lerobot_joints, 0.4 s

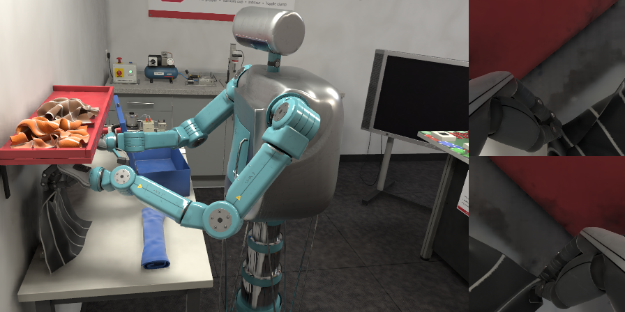R joints 39 20 -46 89 -37 -42 72, 658 -125 253, 79 3 -61, 61 2 79, 0, tips 12 43 123, 17 55 124, 4 50 124. L joints 35 13 -33 85 -18 -24 44, 664 86 253, 76 -21 -62, -60 16 -78, 0, tips 17 -43 123, 21 -49 125, 3 -44 123. Torso joints 439. Base. Camera 405 1156 768, -21 -90 -37, -98 20 6
{"right_j1.pos": 38.9, "right_j2.pos": 19.8, "right_j3.pos": -46.0, "right_j4.pos": 88.5, "right_j5.pos": -37.4, "right_j6.pos": -42.3, "right_j7.pos": 72.5, "right_grip.pos": 0, "right_thumb_x.pos": 12.3, "right_thumb_y.pos": 43.3, "right_thumb_z.pos": 122.7, "right_index_x.pos": 16.9, "right_index_y.pos": 55.0, "right_index_z.pos": 124.4, "right_middle_x.pos": 4.4, "right_middle_y.pos": 50.0, "right_middle_z.pos": 123.6, "left_j1.pos": 35.2, "left_j2.pos": 12.8, "left_j3.pos": -33.2, "left_j4.pos": 84.6, "left_j5.pos": -18.4, "left_j6.pos": -23.9, "left_j7.pos": 44.3, "left_grip.pos": 0, "left_thumb_x.pos": 16.5, "left_thumb_y.pos": -42.8, "left_thumb_z.pos": 123.2, "left_index_x.pos": 21.5, "left_index_y.pos": -49.4, "left_index_z.pos": 125.4, "left_middle_x.pos": 3.4, "left_middle_y.pos": -44.5, "left_middle_z.pos": 123.5, "t1.pos": 439.3, "forward.pos": 0.0, "left.pos": 0.0, "turn_left.pos": 0.0}

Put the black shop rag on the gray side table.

{"right_j1.pos": 30.6, "right_j2.pos": 24.1, "right_j3.pos": -45.9, "right_j4.pos": 104.1, "right_j5.pos": -38.3, "right_j6.pos": -49.7, "right_j7.pos": 69.4, "right_grip.pos": 0, "right_thumb_x.pos": 18.7, "right_thumb_y.pos": 66.4, "right_thumb_z.pos": 111.6, "right_index_x.pos": 19.5, "right_index_y.pos": 38.2, "right_index_z.pos": 116.9, "right_middle_x.pos": 4.7, "right_middle_y.pos": 45.6, "right_middle_z.pos": 120.6, "left_j1.pos": 25.8, "left_j2.pos": 17.2, "left_j3.pos": -33.7, "left_j4.pos": 101.2, "left_j5.pos": -20.9, "left_j6.pos": -31.1, "left_j7.pos": 45.4, "left_grip.pos": 0, "left_thumb_x.pos": 18.6, "left_thumb_y.pos": -67.0, "left_thumb_z.pos": 110.9, "left_index_x.pos": 18.6, "left_index_y.pos": -28.4, "left_index_z.pos": 115.1, "left_middle_x.pos": 4.7, "left_middle_y.pos": -38.8, "left_middle_z.pos": 120.0, "t1.pos": 440.2, "forward.pos": -0.1, "left.pos": 0.0, "turn_left.pos": 0.0}
